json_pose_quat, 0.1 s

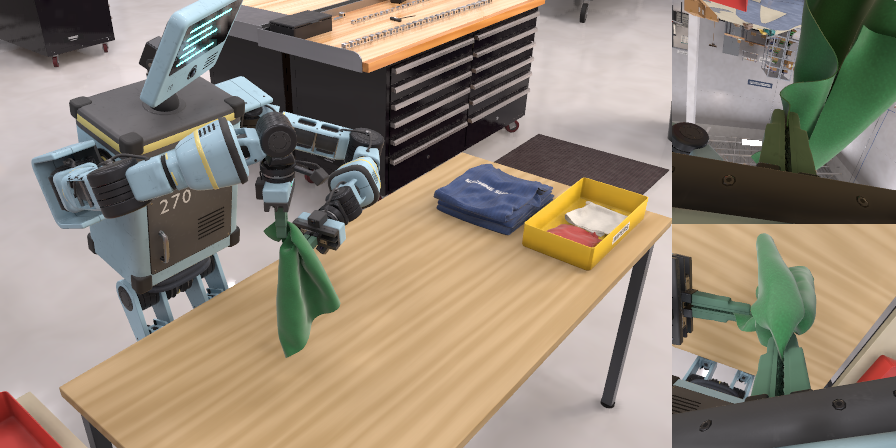R 507 -76 421, -1 0 -100, 62 -78 0, 3. L 483 -20 322, 21 -97 -11, 98 21 0, 2. Base. Camera 1406 -871 1138, -59 63 -51, 74 68 -2
{"right": {"position": [0.507, -0.076, 0.421], "rotation": [0.000, 0.944, 0.331, -0.004], "gripper": 0.003}, "left": {"position": [0.483, -0.020, 0.322], "rotation": [0.518, 0.469, 0.579, -0.420], "gripper": 0.002}, "base": [0.000, 0.000, 0.000]}

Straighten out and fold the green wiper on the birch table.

{"right": {"position": [0.507, -0.078, 0.421], "rotation": [0.001, 0.926, 0.377, -0.004], "gripper": 0.005}, "left": {"position": [0.485, -0.006, 0.334], "rotation": [0.466, 0.509, 0.611, -0.388], "gripper": 0.000}}
